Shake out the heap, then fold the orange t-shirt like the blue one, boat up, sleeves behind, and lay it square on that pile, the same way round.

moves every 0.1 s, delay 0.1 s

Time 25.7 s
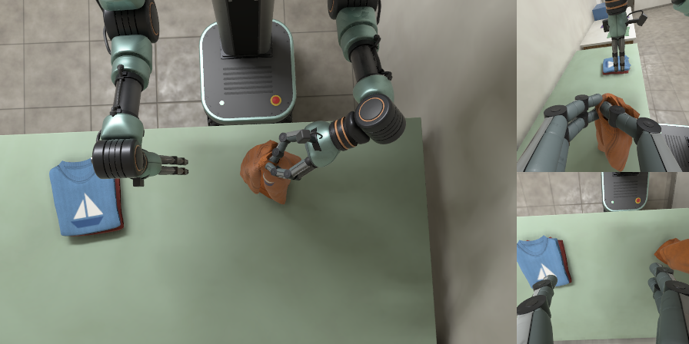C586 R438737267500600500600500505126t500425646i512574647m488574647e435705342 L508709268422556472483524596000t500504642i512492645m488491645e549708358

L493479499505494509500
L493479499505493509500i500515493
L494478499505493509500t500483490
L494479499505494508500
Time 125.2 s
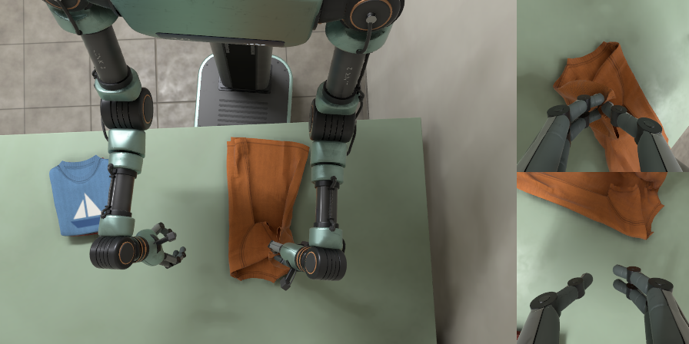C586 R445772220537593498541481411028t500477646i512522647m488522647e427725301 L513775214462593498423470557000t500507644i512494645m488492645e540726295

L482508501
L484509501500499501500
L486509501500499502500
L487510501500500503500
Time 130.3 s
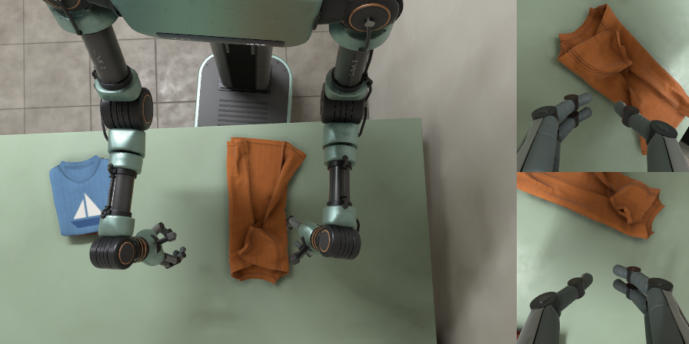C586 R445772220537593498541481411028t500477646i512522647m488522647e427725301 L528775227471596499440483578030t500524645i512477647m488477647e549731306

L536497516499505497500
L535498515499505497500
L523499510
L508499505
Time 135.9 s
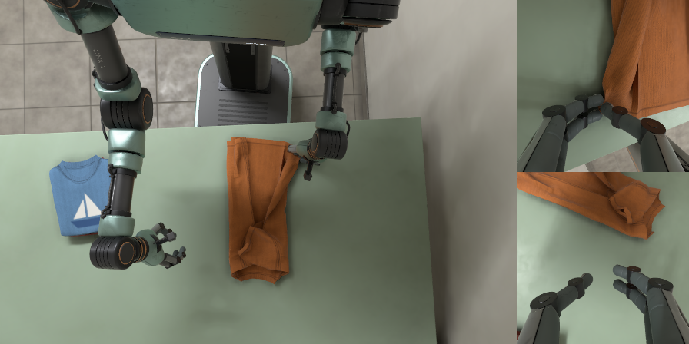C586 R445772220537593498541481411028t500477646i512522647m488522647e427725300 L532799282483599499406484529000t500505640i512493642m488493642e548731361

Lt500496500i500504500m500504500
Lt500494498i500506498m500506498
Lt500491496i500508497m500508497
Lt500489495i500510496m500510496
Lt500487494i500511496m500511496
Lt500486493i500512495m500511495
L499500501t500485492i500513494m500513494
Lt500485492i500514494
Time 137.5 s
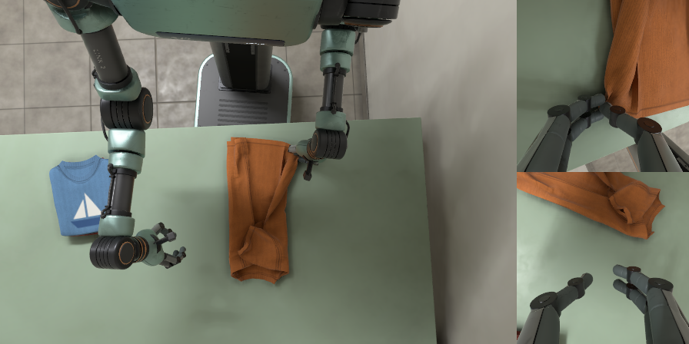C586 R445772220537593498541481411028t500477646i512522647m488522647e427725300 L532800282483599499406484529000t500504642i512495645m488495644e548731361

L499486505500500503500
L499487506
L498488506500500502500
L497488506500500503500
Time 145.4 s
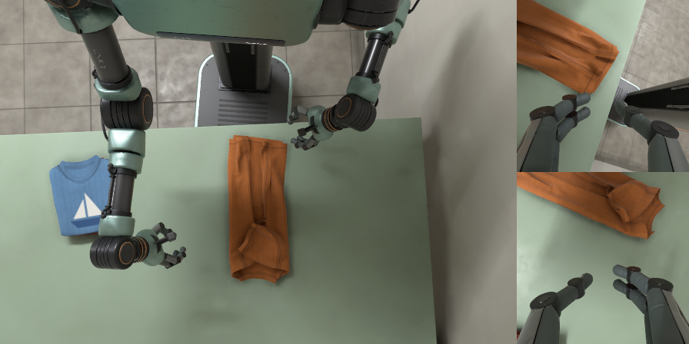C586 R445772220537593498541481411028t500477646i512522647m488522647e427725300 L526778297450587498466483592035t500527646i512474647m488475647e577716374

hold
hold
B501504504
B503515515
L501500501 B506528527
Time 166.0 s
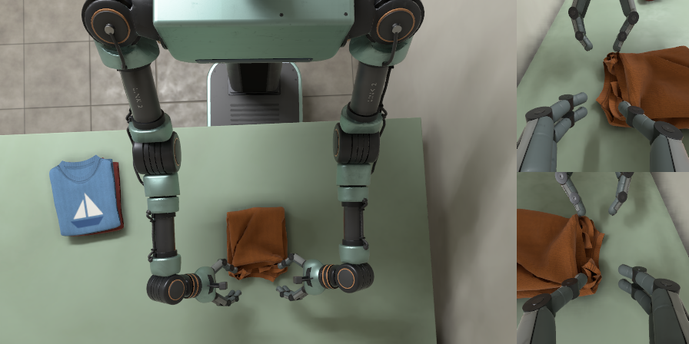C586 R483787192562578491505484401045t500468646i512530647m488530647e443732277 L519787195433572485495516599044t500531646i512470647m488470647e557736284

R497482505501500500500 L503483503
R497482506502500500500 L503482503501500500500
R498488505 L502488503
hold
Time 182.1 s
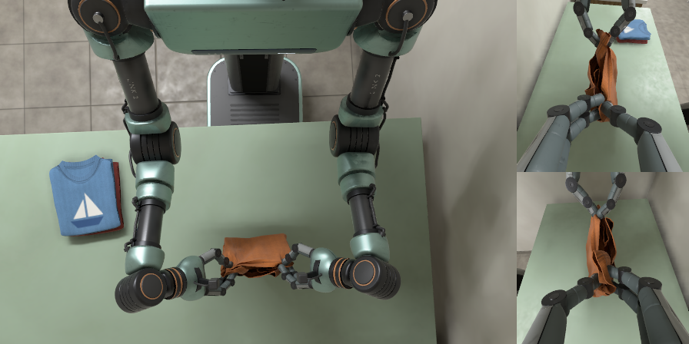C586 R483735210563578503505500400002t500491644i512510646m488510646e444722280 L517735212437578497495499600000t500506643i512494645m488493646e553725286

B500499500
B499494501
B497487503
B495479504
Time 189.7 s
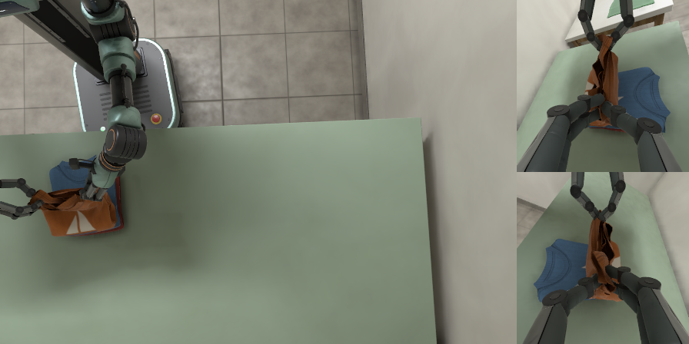C586 R359761248573566483518458411002t500492644i512510646m488510646e301741334 L392761255439566457483542589000t500506643i512494645m488493645e411741357

R497514517498500500500 L497514516
R497513515 L497513515499500500500
R497514515499500499500 L498514515499500499500
R497515515 L498515515498500499500
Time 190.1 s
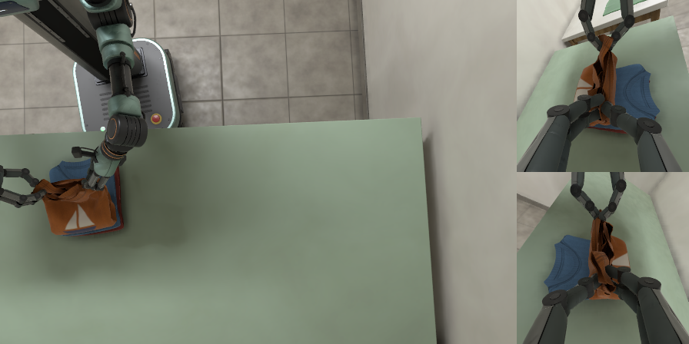C586 R357767255573566481517456412001t500492644i512510646m488510646e300741343 L390767262439565455483544588000t500506643i512494645m488493645e409741365

R497515514499500500500 L497515514
R498516513498500500500 L497516514499500500500
R498517513 L498517513499500500500
R498516512499500500500 L499516512499500500500
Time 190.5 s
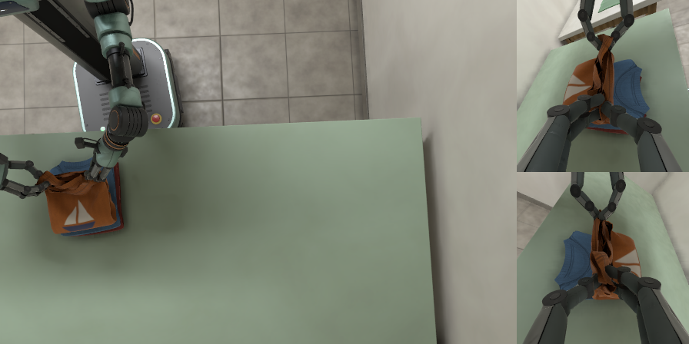C586 R356774260573565480517454413001t500492644i512510646m488510646e298740350 L389774268440565454483546587000t500506643i512494645m488493645e407740372

R499510508 L499510508
hold
hold
hold
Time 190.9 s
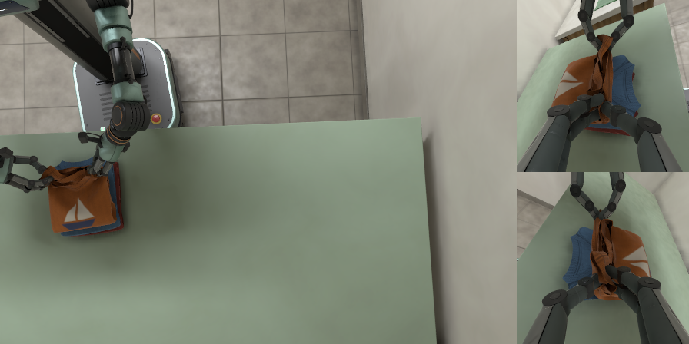C586 R356779264573565479517453413001t500492644i512510646m488510646e298739354 L389779271440565453483547587000t500506643i512494645m488493645e407739376

hold
hold
hold
R500502502 L500503503499500500500
R500506504499500500500 L500507504
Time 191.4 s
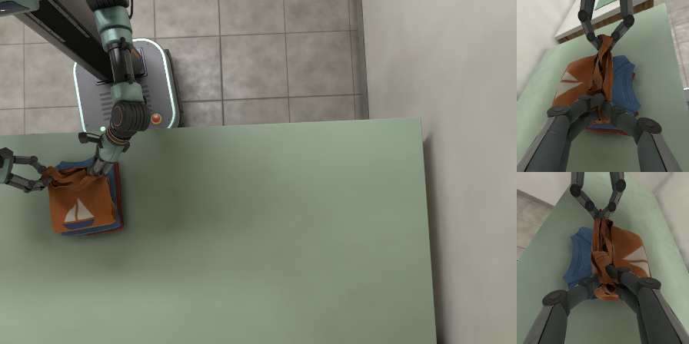C586 R356779264573565480517453413001t500492644i512510646m488510646e298740354 L389779271440565453483547587000t500506643i512494645m488493645e407739376

R500510505498500499500 L501510505499500500500
R501512506 L501511505499500500500
R501513506499500500500 L501512506498500499500
R501512505 L501512505
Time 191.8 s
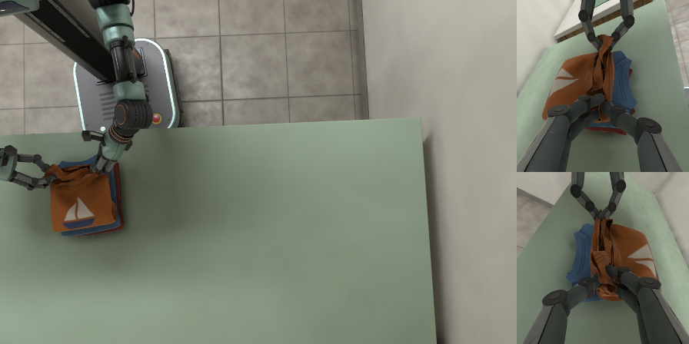C586 R356783265574564479517452414001t500492644i512510646m488510646e297739355 L389783272440564452483548586000t500506643i512494645m488493645e408739378

R500510505499500500500 L501511505499500500500
R500508504 L501509504499500500500
R500505503499500500500 L500505503
R500503501
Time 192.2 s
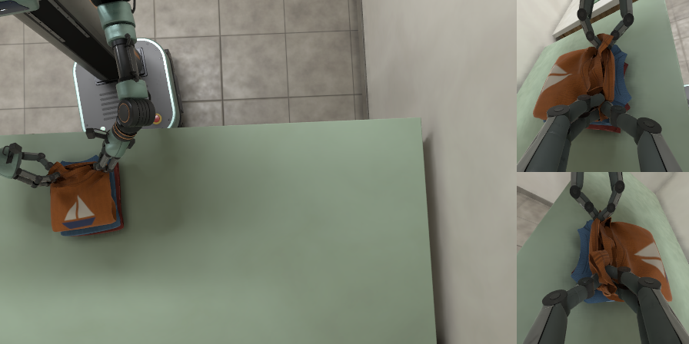C586 R356787267574563478517450415002t500492644i512510646m488511646e298739357 L390788274440563451484550585000t500506643i512494645m488493645e409739379

Rt500511495i500490496m500489496
Rt500513494i500488495m500487495
Rt500515492i500486494m500485494 L500500500
Rt500518491i500484493m500483493
Rt500520489i500483492m500482492
Rt500521488i500482491m500481491
Rt500517491i500484493m500483493 Lt500495498i500504498m500505498
R500500501t500507497i500493497m500492497 Lt500501500i500499500m500501499
Rt500496501i500502500m500500499 L500499501t500507502i500494501m500496501
R500500502t500495501i500503500m500501500 L500499502
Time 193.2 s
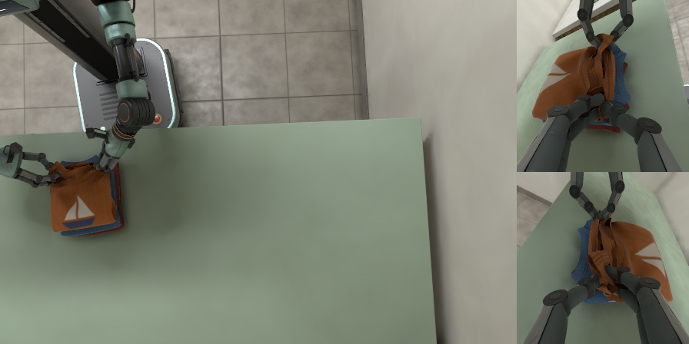C586 R356787267574563477516450415001t500492644i512509646m488511646e298739357 L389788274440563451484550585000t500506643i512494645m488492646e408739380

R499500502t500491501i500507500m500505500 L499499502t500511502i500492501m500492501
R499500502t500494501i500505500m500503500 L499499502t500504501i500496501m500494501
R499500503t500491500i500506500m500507500 L499499502t500506501i500494501m500491501
R500499503t500497500i500502500 L500499503t500502500i500497500m500497500
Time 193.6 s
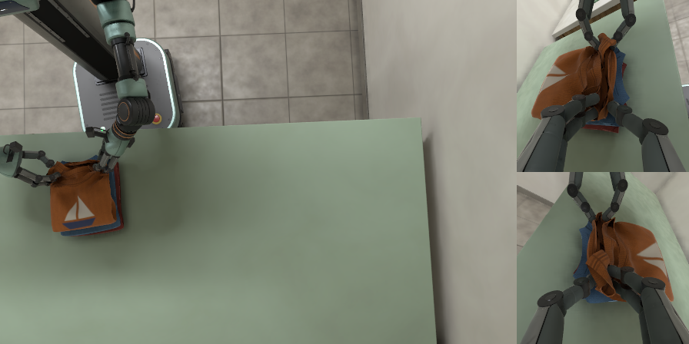C586 R356788268574563477517450415013t500484645i512514646m488514646e298738358 L389788275440563451484550585012t500516645i512487646m488486647e408738380

R500499504t500494500i500504500m500509500 L500499504t500505500i500494500m500496500
R499499504 L499499504t500501500i500498500m500500499
R499500504t500494500i500504500m500507500 L499499504t500504500i500496500m500497500
R499500505t500494501i500504501m500501501 L499500505t500502500i500498500m500499500
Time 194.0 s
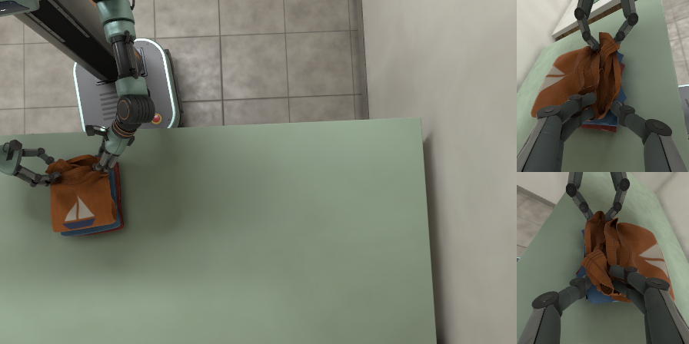C586 R356787269574563477517450415022t500480645i512518646m488521646e298738359 L389788276440563451484550585020t500519645i512482646m488481647e408738381

R499500507501500500500t500494501i500503500m500498500 L499500507501500500500t500504500i500496500m500497500
R499500508t500493501i500502500m500498500 L498500508t500503500i500498500m500499500
R499500509501500500500t500494501 L498499509t500503500i500497500m500497500
R498501511t500494501i500502500m500501500 L498500510501500500500
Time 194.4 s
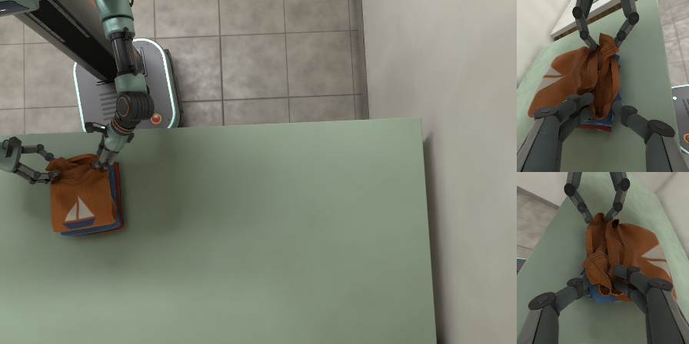C586 R355787271574563478517451415029t500476645i512522646m488523647e297737361 L389788278440564452483549586026t500522646i512479646m488479647e407737383

R498500511501500500500t500498501 L498500511t500502500i500498500m500497500
R498499511t500501500i500502500m500502500 L498499511501500501500
R498499510501500501500t500502500 L498499510t500502500i500498500m500498500
R498500510i500502500 L499500510501500500500
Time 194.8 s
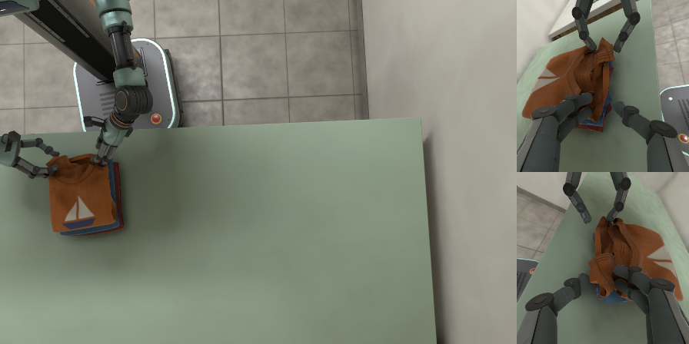C586 R355788275574564479517452414035t500472646i512524647m488524647e297736365 L388788283440564453483548586031t500525645i512477647m488476647e407736387

R498498509502500500500i500501500 L499499510502500500500
R498496510503500500500i500501500 L498496510502500500500t500501500i500499500m500499500
R497494510503500500500 L498493510503500501500
R497492511503500500500m500501500 L499491511503500501500t500501500i500499500m500499500
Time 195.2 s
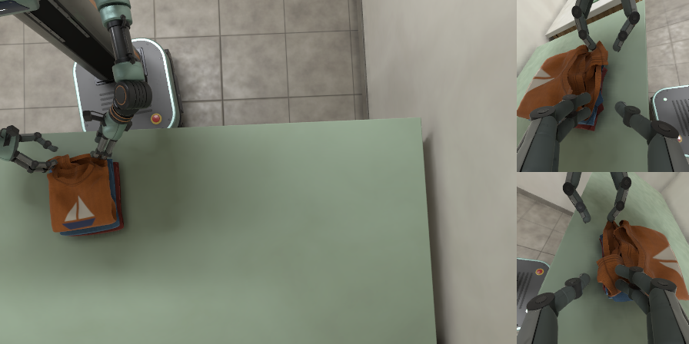C586 R354787280573565480517454413035t500473646i512525647m488525647e296735368 L387787287440565454483546587034t500526646i512475647m488475647e406735390

R497489509503500501500 L500490509503500500500
R498488506503500501500 L501489507503500500500
R498488503503500501500 L501488504503500501500
R498487501503500500500 L502487502504500501500
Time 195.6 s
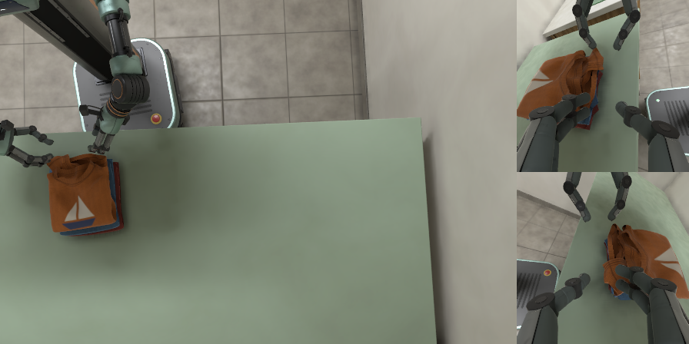C586 R352783283573567483517458411036t500473646i512526647m488526647e296734371 L387783291439567457482542589035t500527646i512474647m488474647e406734393

R498486499504500500500 L503485500504500501500
R498484498504500500500 L503484499503500501500
R497482497503500501500 L503482498503500501500
R497481497503500501500 L504481498503501501500
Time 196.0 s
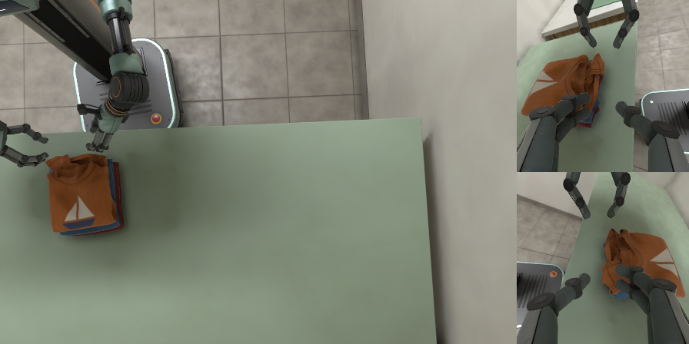C586 R351778283572568486517463409036t500473646i512526647m488526647e295734369 L388778291438568460482537591035t500527646i512474647m488474647e408734392

R497480495504500500500 L505480497504501500500
R496479493504499500500 L505479495504500500500
R497485495 L504485495
hold
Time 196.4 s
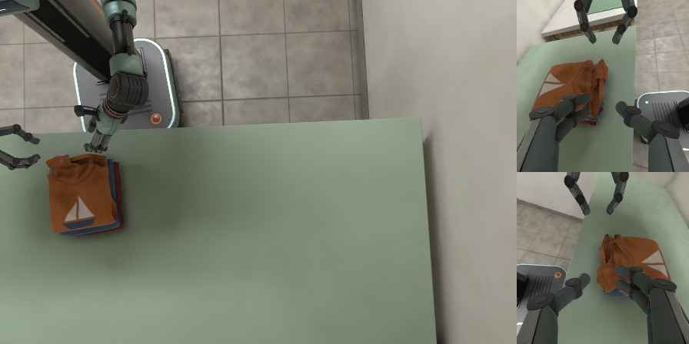C586 R350769281571569490518468407036t500473646i512526647m488526647e292736364 L390769290438570464482532593035t500527646i512474647m488474647e412736388

R500498501 L500498501
L500499502500500501500
hold
hold
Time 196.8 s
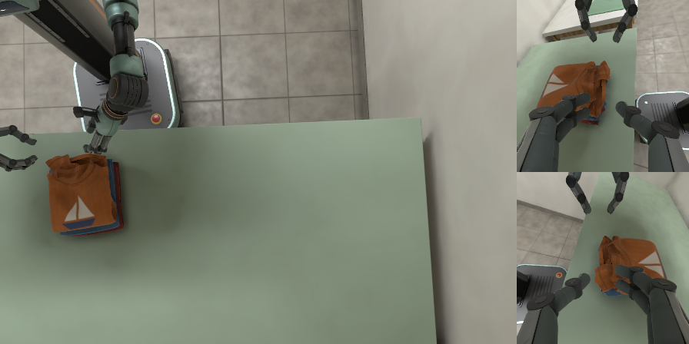C586 R350767281572569491518469407036t500473646i512526647m488526647e291737363 L390767289438570465482531593035t500527646i512474647m488474647e413737388

hold
hold
R500500500 L499500500
hold
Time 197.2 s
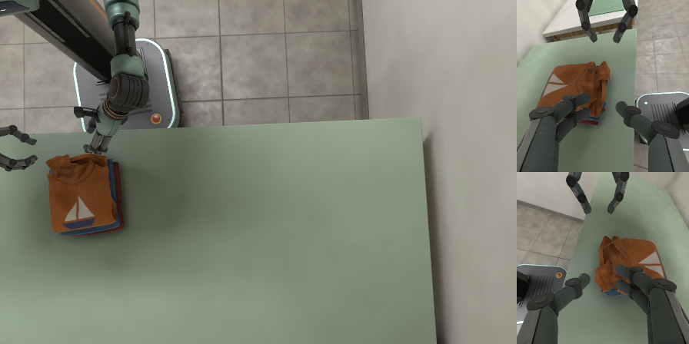C586 R350767280572569491518469407036t500473646i512526647m488526647e291737363 L390767289437569465482531593035t500527646i512474647m488474647e414737388

R499500500
L500500500
hold
hold
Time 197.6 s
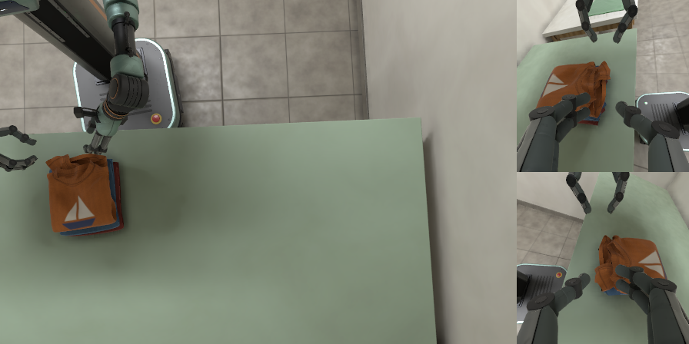C586 R349768280572569491518469407036t500473646i512526647m488526647e291737363 L390768289437569465482531593035t500527646i512474647m488474647e413737387

R501502495 L500501495
R502504490499501501500 L500504490499500499500
R503506486 L500506485
R503508484 L500508483
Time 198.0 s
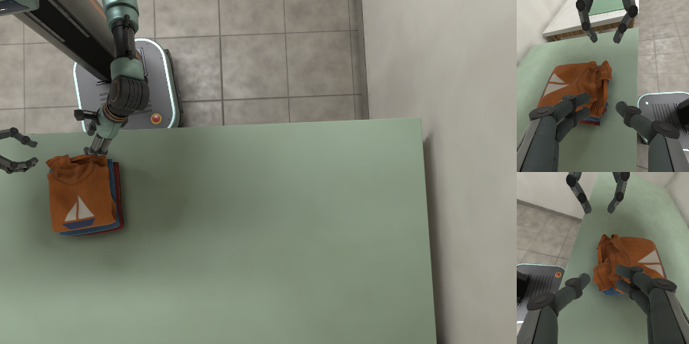C586 R350769278571570490518468407036t500473646i512526647m488526647e292737361 L390768287438569464482532593035t500527646i512474647m488474647e412737385

R503509482499500500500 L500509481499500499500
R503508482m500499500 L500509481t500499500i500501500m500501500
R503508483499500500500 L500508481
R503508484 L501507482499499499500
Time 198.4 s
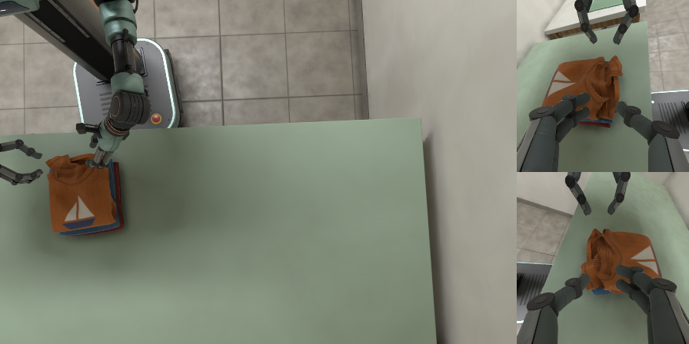C586 R351772271571570489518467407036t500473646i512526647m488526647e294739354 L390772279438570464482533593035t500527646i512474647m488474647e411739378

R503507486498500501500 L501506485
R502505490 L500505489499500499500
R501502495 L499502494
L499500499
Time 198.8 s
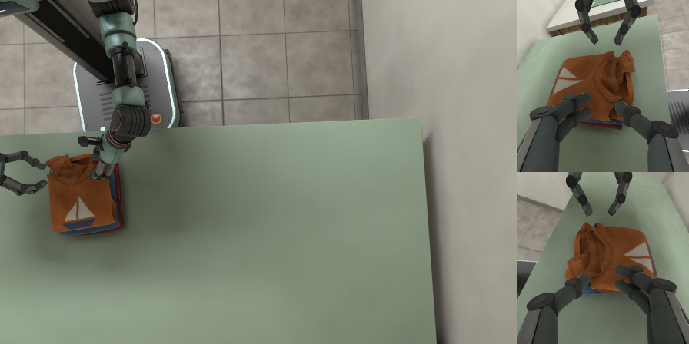C586 R353776264571570488518466408035t500473646i512526647m488525647e296740349 L391776272439570463482534592034t500526646i512475647m488475647e410740371

hold
hold
hold
hold
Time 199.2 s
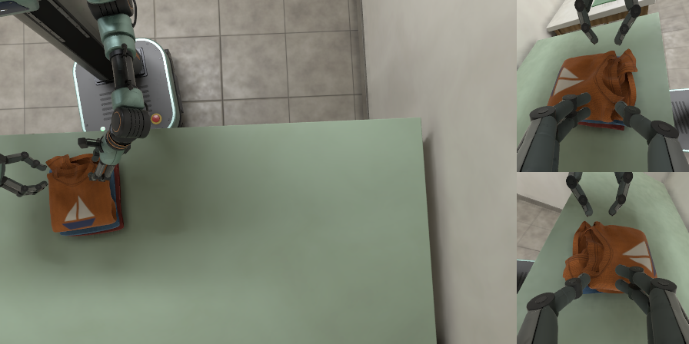C586 R353776264570570488518466408035t500473646i512526647m488525647e296740349 L391776271439570462482534592034t500526646i512475647m488475647e410740371

R500503500t500501500i500499500m500499500 L500503500
R500507500 L500507500t500499500i500501500m500501500
R501510500t500505498i500497499m500497499 L500510500
R501511500t500501500i500499500m500499500 L500511500
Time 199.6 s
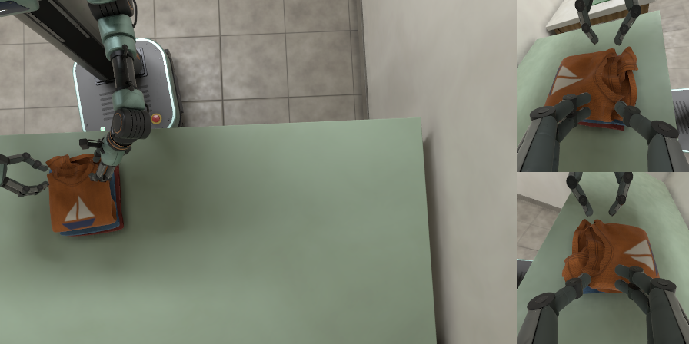C586 R353778264570570488518466408034t500474646i512525647m488524647e296740349 L391778271439570462482534592033t500526645i512475647m488475647e410740371

R501512501i500499500 L500512499t500499500i500501500m500501500
R501512501i500501500 L500512499
R501511500t500504499i500497499m500497499 L500511500t500496499i500503499m500503499
R501508500t500503500i500497500m500497500 L500509500t500497500i500503500m500503500
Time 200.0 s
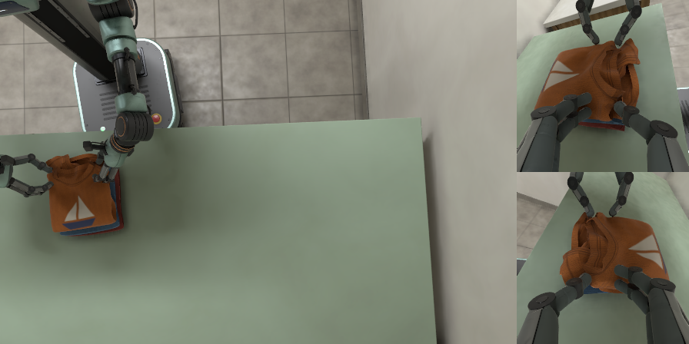C586 R353784263570570488518466408032t500475646i512524646m488524646e296740348 L391783270439570463482534592031t500524645i512476647m488476647e410741370

R500504501t500507498i500495499m500495499 L500504501t500495499i500504499m500505499
R500501503t500514495i500490497m500489497 Lt500487496i500510497m500510497
Rt500522490i500483494m500483494 L499499504t500479491i500516494m500517494
R500499503t500520491i500483494m500483494 Lt500479490i500517494m500517494
